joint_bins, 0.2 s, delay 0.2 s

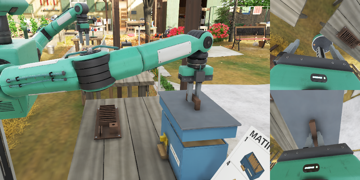R joints 103 31 -95 50 -83 98 -66, 772 -339 270, -1 -1 -100, 100 -9 0, 16. L joints 164 81 -129 116 115 -116 57, 382 461 381, 0 0 -100, 34 -94 0, 110. Torso joints 610. Base. Camera 410 -1004 576, 20 92 -35, 98 -21 -1

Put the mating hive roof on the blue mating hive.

127 129 128 130 128 127 129 0 128 128 128 128 128 128 128 255 128 128 128 128
